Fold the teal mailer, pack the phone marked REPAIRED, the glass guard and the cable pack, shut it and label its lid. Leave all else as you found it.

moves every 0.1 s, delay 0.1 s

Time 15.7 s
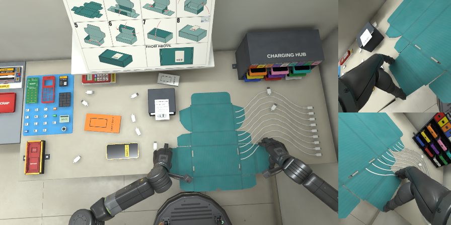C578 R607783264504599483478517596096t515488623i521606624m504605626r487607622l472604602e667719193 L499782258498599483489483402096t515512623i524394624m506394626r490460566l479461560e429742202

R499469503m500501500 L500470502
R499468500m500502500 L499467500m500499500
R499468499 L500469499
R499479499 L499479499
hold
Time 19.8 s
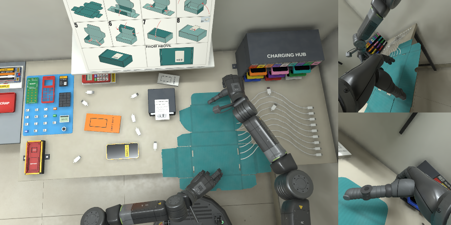C578 R562775345495593536487464592040t603481574i520536610m506536600r490533597l479539596e603727235 L543777238527594521426534442096t515512623i524394624m506394625r490460566l479461560e435753199

R499524503t504502495i500499497l502500497 L501512499
R502525499t506503490i500499497l503500497 L501513499
R501519499t507504488i500498496l503500497 L501513499
R500510498t506504489i500498496l503500497 L500513499
Rt505504490l503500497 L500511499
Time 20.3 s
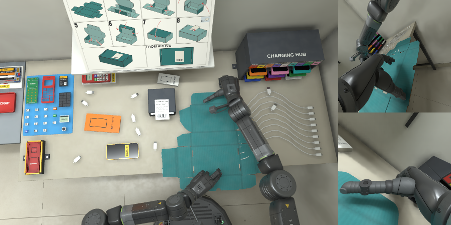C578 R562784347495593537488463592034t611486562i520534605m506536600r490533597l479537593e596732235 L543783238527594521426534442096t515512623i524394624m506394625r490460566l479461560e435755198

Rt505505489 L500506499
hold
R501499499t503504492
Rt503504492
hold
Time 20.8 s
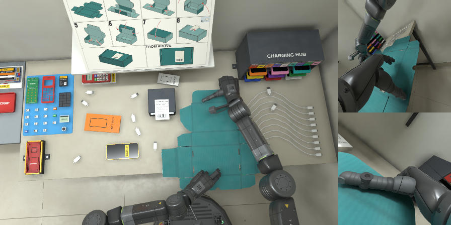C578 R562785347495593537488463592027t617492549i520533603m506536600r490533597l480536591e596732235 L543785238527594521426534442096t515512623i524394624m506394625r490460566l479461560e435757196

Rt502503494
Rt502503493
Rt502504492
Rt502504492 L501500499
Rt502504493
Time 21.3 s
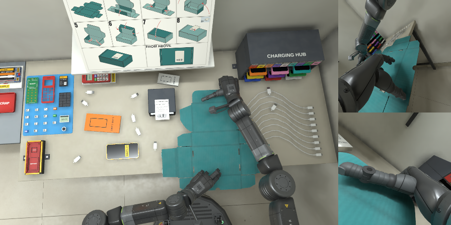C578 R562785347495593537488462592021t621498537i520533603m506536600r490533597l480536591e595732235 L543785238527594521426534442096t515512623i524394624m506394625r490460566l479461560e435757196

Rt501502495
Lt501501500
hold
R500498497 Lt500498501i500506501m500502500
R500498489 Lt500492501i500512501m500508500
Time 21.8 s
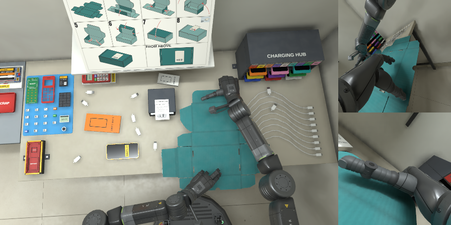C578 R562785347495593537488462592018t622502532i520533603m506536600r490533597l479533588e595732235 L543786238527594521426534442096t515513623i524395624m506394625r490460566l479461560e436757196

R501498478 Lt500487502i500514501m500512500
R503499471e546504493 L501499500t500489501i500512500m500512500
R503497471 L499497500500499500500t500487500i500511500m500512500
R501490481 L487489500498492501500t500489500i500504500m500512500
R499484492 L473480501494484503500t500490500i500505500m500505500
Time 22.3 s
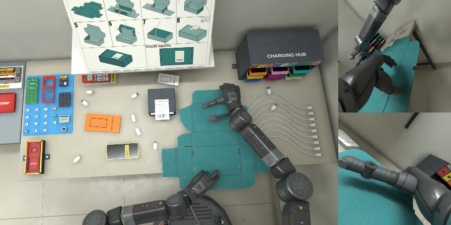C578 R563784337495593538488462592018t622501532i520533603m506536600r490533597l479533588e611734232 L543785238526594521426533441070t515497625i524414625m506410625r490460566l479461560e436757196

R499485499 L460473506491476505500m500505500e489487501
R500492500 L453473513490472506500m500501500l500500499e489482505
L449477521489470506500t500489499i499506500m500507499r500499498l500500498e490480507
L448483526488469506500t500499500i500501500m500501500r500499500l500500499
L448491531488469506500i500499500
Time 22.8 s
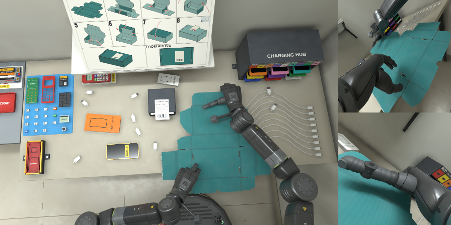C578 R563780336495593537488463592018t622501532i520533603m506536600r490533597l479533588e614732232 L520774244511599512459515410050t515484624i523420626m506419625r490459565l478461559e430750197

L451500532488470506500r500500501l501500501
L462514528489473506500
L475524521491477505500
L488527512495485504500
L496524505
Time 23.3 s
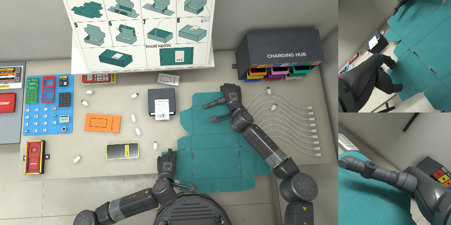C578 R563780336495593537488463592018t622501532i520533603m506536600r490533597l479533588e614732232 L503780255501600498496498400057t515489625i524417626m506417625r490459566l479461560e431748199

L500522500
R500496498499500500500l502505501 L500520498
R498484496497500499500l502505500 L499514498
R497470493494500499500i499500499l502505501
R495456486492500499500l502505502
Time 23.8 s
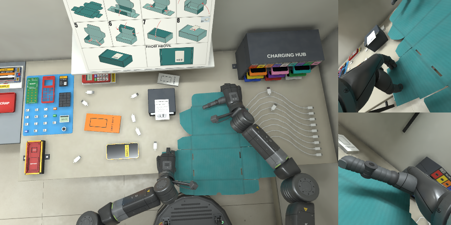C578 R562777335495594535488465593018t622501532i520533603m506536600r490533597l479535588e614731232 L503786256501600500500500400056t515489624i523418625m506418625r490459566l479461560e432752198

R494451478492500499500l502506504e516470502 Li500498500
R493449469492500499500l503504503 Lt499501500m501498501e500500500
R493452464492500499500i500499498l503505504
R493456459492500499500i500498498l503505504 L499511497i501497501
R493460454492499499500i501497498l503504502 Lm501497502
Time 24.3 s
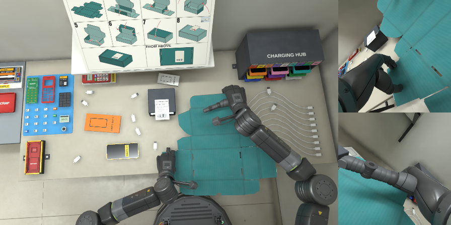C578 R560755322497597523487477596018t622501532i519534603m506536600r490533597l478535590e621718233 L503786256500600500500500400056t515489624i524419625m506418625r490459566l479461560e432751198

R495466449491499499500l505503500 Li500496501
R496470445491498499500i501496499l505502499e518481493
R498476442491497498500e520483491 Li500495500m500496501
R500482440491495498500i500498499e520486490
R501490440491495498500i499500499e520491489 Li500495500m501496501
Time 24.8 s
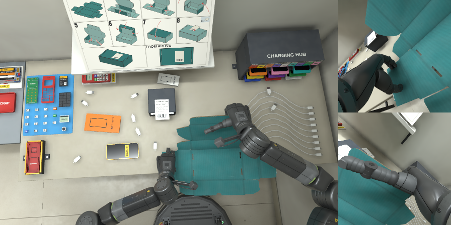C578 R559740293499600509483491598017t622501532i520531602m506536600r490533597l479534588e632708229 L503786256500600500500500400056t515489624i524418625m506418625r490459566l479461560e432751198

R501494441491495499500i499503500e519495489 Li500495500
R501502442493495499500i499504500e517498489 Lm501496501
R501506447496495499500i500505500e519500488 Li500494501m501496502
R500506466e513502492 Lm501496502
R500503486499498500500i500499499
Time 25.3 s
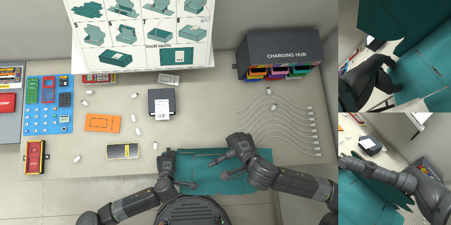C578 R560740268500600501476499597020t622501532i519537603m506536600r490533597l479534588e640707224 L503786256500600500500500400056t515489624i524418625m506418625r490459566l479461560e432751198

Ri500495499 Lt499502500i500494500m501496502
R499500502i500494499
Ri501494498
Ri501494498
hold
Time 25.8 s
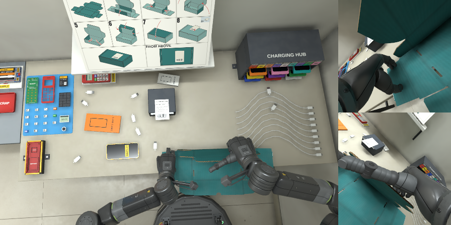C578 R560741266500600500475500597017t622501532i520532603m506536600r490533597l479534588e641708223 L503786256500600501500501400058t515490624i524415626m506418625r490459566l479461560e432751198

R499500502i500498498 Lm500495502
Ri499501498 Li500498500m500494502
R499500502i499506501
Ri499506501 Li501499500
R499500501i500506501
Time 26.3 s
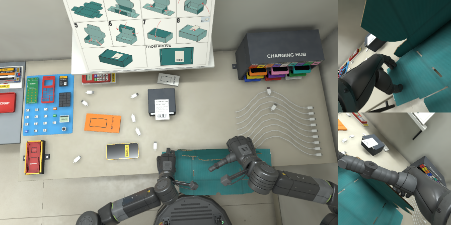C578 R559741267500600500475500597019t622501532i519534603m506536600r490533597l479534588e641708223 L503786256500600501500501400058t515489624i523415626m506418625r490459566l479461560e432751198

Ri500504501
Ri501500501 Li500500499
Ri500495499 Lm501493502
R500508490i500494499 Lt500501501i500501500
R500519475i501494499 Li500502501
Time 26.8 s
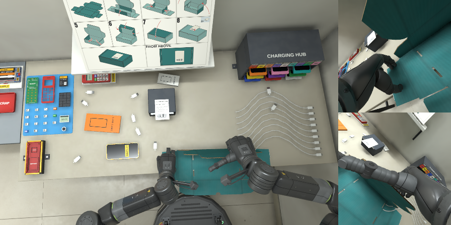C578 R559741267500600500475500597019t622501532i520535603m506536600r490533597l479534588e641708223 L503786256500600500500500400058t515490624i524415625m506418625r490459566l479461560e432751198

R500529466500498500500i501494498
R500534467500497500500 Lt500502500i500501500
R500542478500496500500i499499499 Lt500497500i500502500m500500501
R500550490500496500500i499505502e507523492 Lt500493499i500505500m500503500r500500497l500500498
R500555504500496500500e502523494 Lt500489499i499507500m500505499
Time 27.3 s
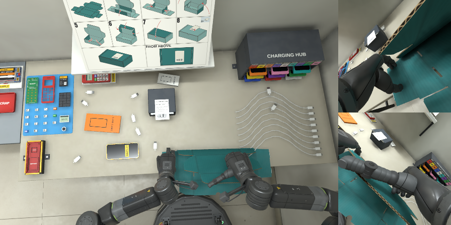C578 R560757254500600500471500596016t622501532i520528600m506536600r490533597l479534588e645715220 L503786256500600500500500400058t515489625i524415625m507418625r490459566l479461560e432751198

R499554513500496500500i499506501 Lt500490499i499506500r500500497l501500497
R499549518500497500500i500506502 Lt500492500m500503500r500500497l501500497
R499540520500497500500i500506503 Lt501497500i500504500m500498501r500500497
R499531518500497500500i501505505 Lt501499500r500500497l500500498
R499524515500497500500i501501503 Lt501501500i500503500m500497500r500499498l500499499
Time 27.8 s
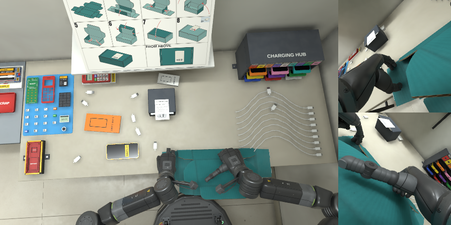C578 R559779260500600500466500594019t622501532i519535600m506536600r490533597l479534588e645725218 L503786256501600500500500400052t515485624i523416625m507422625r490460561l479461555e432751198

R500519509i501497501 Lr500499500
R500515504500499499500i501496500 Lt500502500l500500501
R501512500i502499503 Lm500497501r500500502l500500502
Ri502503506m499501503 Li500502500r500500502
Ri501507509m499502504 Lt500502500r500501502l500500502
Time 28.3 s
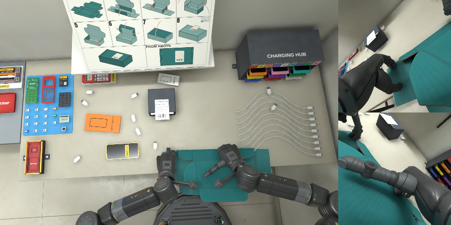C578 R559784264500600500463500593015t622501532i520527592m506535599r490533597l479534588e644728219 L503786256501600500500500400053t515486624i523416625m506420624r490459561l479460556e432751198

Ri500507509m499503506 Lr500500502
R500502495i499507509 Ll500501502
R501493494i499507509 Lt500503501
R501479489i499507509m501501505 Lr500500501
R501463484i500507508m501499501e507481499
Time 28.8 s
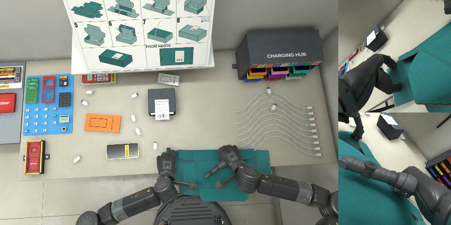C578 R559782262500600499463501593019t622501532i520533598m505538604r490533597l479534588e644728218 L503786256501600500500500400053t514486624i524416625m507420624r490459564l478461558e432751198

R503447485i500503505m501498497e509472499
R508436492i500498502m500498496e510466498
R511432508i499494499m500499497e509466498
R512431525t499498499i500496498e503467501
R515440542m500500499e498472503 Lt501503500
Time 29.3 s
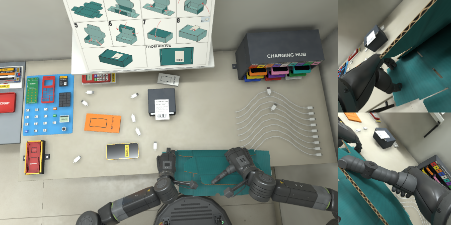C578 R563756260500600500464500593018t622501532i519534604m505536601r490533597l479534588e648716217 L503786256500600499499499400053t514486624i524416625m507420625r490459564l478461558e432751198

R519451554t500499500e496479504 Lr500500501
R523469564e493489506
R525484570e488496510
R528502569e486503511
R533514565e488509509
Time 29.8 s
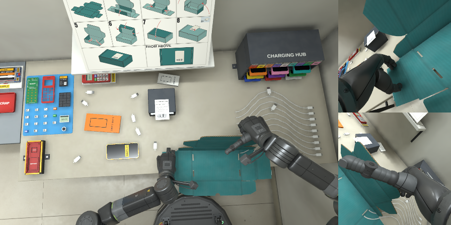C578 R572738287500600499463501593017t622503533i520533603m505536601r490533597l479534588e645707220 L503786256500600500499500400053t514486624i524416625m507420625r490459565l478461558e432751198

R527517545e493508505
R514512523
hold
R499500500501500500500
hold
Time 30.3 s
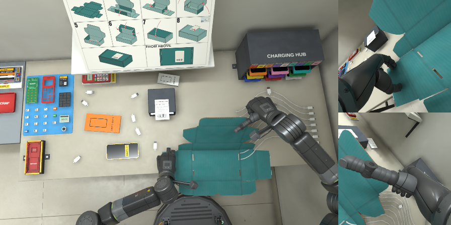C578 R581743302500600500463500593017t622503533i520533603m505536601r490533597l479534588e641709223 L503786257500600500499500400053t514486624i524417625m507421624r490459565l478461558e432751198

hold
R499500500e497512502
Re495523503
Re492529504
Re490528504
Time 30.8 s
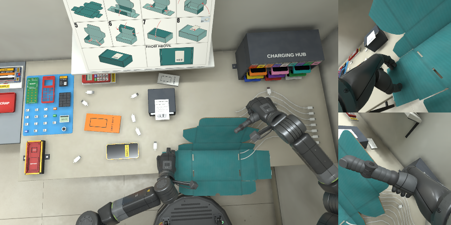C578 R581743302500600500463500593017t622503533i520533603m505536601r490533597l479534588e641713223 L503786257500600500499500400053t514486624i524417625m507421624r490459565l478461558e432751198

Re489527503
Re487527503
Re485527503
Re483526504
Re481526503
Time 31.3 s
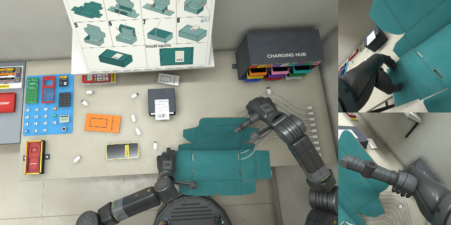C578 R581743302500600500463500593017t622503533i520533603m505536601r490533597l479534588e636726225 L503786257500600500499500400053t514486624i524417625m507421624r490459565l478461558e432751198

Re479525503
R499500500e477524503
R500500499t498495509i501510509m500509508r499509509l500508509e477523502
R512500490502499501500t485489543i501559523m499548525r497551525l492539524e496523492 L499505496498506501500t501506501i500497501m500493501
R529499479505497503500t461485567i501562521m500556523r497561523l492559519e522522479 L499498494498513501500t501516501i500487502m500483502l501500501
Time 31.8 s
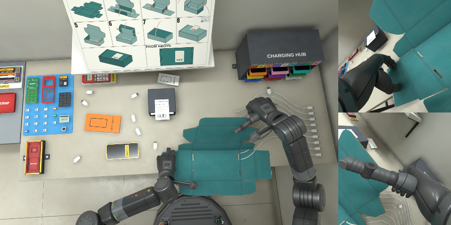C578 R581743302499600500463500593024t622501538i520539608m504540605r490538602l477535592e626738226 L503786257500600500499500400053t514486624i524416625m507420624r490459565l478461558e432751198

R545499468507495505500t431488572i502550511m500549514r497553514l498562506e542522465 L501489492498520501500t501520500i500480500m500476501r500500501
R550499463508495506500t407495551i499524499m497530502r501528501l506534494 L504481493498523500500t500520498m500478500l500500501
R550501459509494507500m498518499r501513499l504513495 L508473494499525500500i500490498m500485499
R549503456509494507500i499507498r501509498l502508496 L510473494500526500500m500495499
R547506451509494507500i500504499 L516474495500528500500
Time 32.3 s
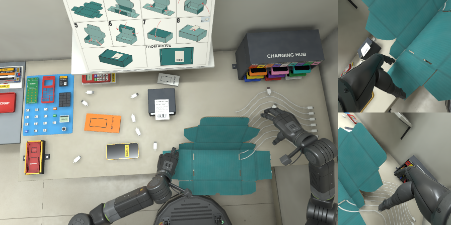C578 R602743287490599513457484589096t522487623i521602625m504604626r487602622l471597606e642748210 L505779254499600498466497406096t515512623i524396625m507393626r490459566l478461560e427745197

R544509447510494507500t496501500m500501500l500506497e534520427 L520478496500529500500
R538514444510493507500t498500500e521526424 L525484498500528499500
R532518441510493507500r500501500e505532425 L527490499500528499500
R524522437509493508500e488538426 L528496500500528500500
R519528432510493508500e471543424 L529501501500528500500
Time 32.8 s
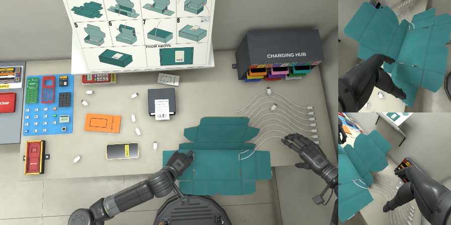C578 R620749262477593528451464579096t515488623i521606624m504606625r487607621l472604602e656760176 L515771253498600499427498431096t515512623i524396625m507393625r490459566l478461560e429740203

R512533430510493508500e457542424 L528507501500528500500
R506538429510493508500e446538425 L527510502500528499500
R497541431510493509500e438530430 L523513502500527500500
R489544434510492509500e433522436 L521515502500525500500
R480545440511492509500e435511440 L517516502500523500500
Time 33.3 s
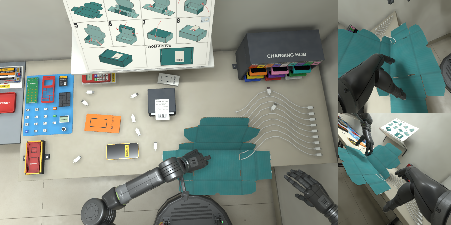C578 R624765230461583540449444565096t515488623i521606624m504606625r487607621l472604602e635778140 L529775254497600499404497471096t515512623i524396625m507393625r490459566l478461560e439741211

R472548444511492508500e446494435 L515516502500521499500
R465549451510492508500e461479434 L509516501500515499500
R458549456510492509500e474470439 L504515500500508500500
R453547462510493509500e483469451 L500515500
R448546467509494507500e491472462 L499516500
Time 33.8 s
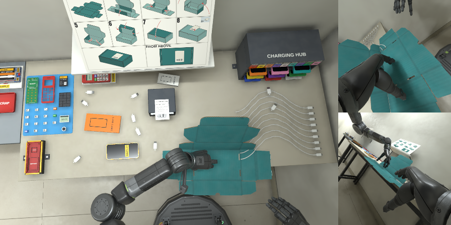C578 R608786206445568548450427547096t515488623i521606624m504606625r487607621l472604602e613775110 L534782254497600500400497496096t515512623i524396625m507393625r490459566l478461560e447743215

R445542476506496504500e500475473 L499516501
R443537484503498502500e508479481 L499516501
R445530495e515486491 L499514501
R448525506e516497502
R453518519e513509513 L498512501499500503500m499499502
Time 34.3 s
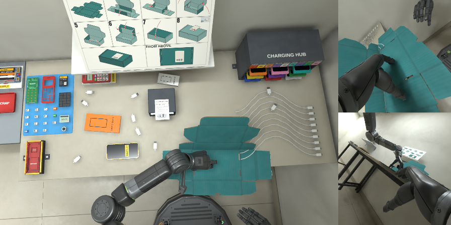C578 R582804196439561550453421539096t515488623i521606624m504606625r487607621l472604602e613763097 L534786254500600501400500496096t515512623i524396625m507394624r490459566l478461560e447746213

R458513528e504519521 Li500498499
R470507534e501523525 Lm498499503
R483501537 Li500497499m498498503
R494498530 Lm497498503
L499512500
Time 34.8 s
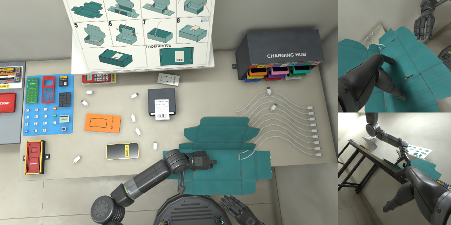C578 R566809210439562550453421539096t515488623i521606624m504606625r487607621l472604602e616771107 L534786254502600502400502496096t515512623i524396625m508394625r490459566l478461560e446746213

Li500499500
R501500502 Lm497497502
R501500502
R501497502 Lm497497501
R501486501
R501476502500501500500 Lm496496501
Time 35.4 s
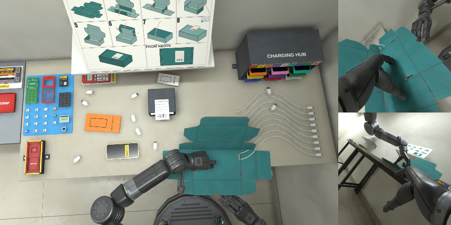C578 R566808212439562550453421539096t515488623i521606624m504606625r487607621l472604602e616773109 L534786254502600502400502496096t515512623i524394624m507395626r490459566l478461560e446747213

R500471503
R501472505498501498500 Lt500499500
R502471507494500493500e543484507
R504469510490499488500r500503499e566478521
R503470512489499487500r500503499l500505497e567479532 Lm498497501
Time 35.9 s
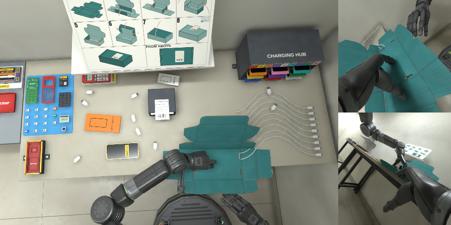C578 R567797213442566549450425543096t515488623i521606624m504606625r487605622l472601604e625769109 L534786254502600502400502496096t515512623i524394624m505393626r490459566l478461560e446747213

R502473515490500488500r500501500l500507496e543490532
R501476517490500488500e516507529 Lt500501500
R502478520489500486500l499507496e502519535 Lm500499501
R504484523489501487500l498508495e499523541
R504489526491502490500l498508495 Lm501500501
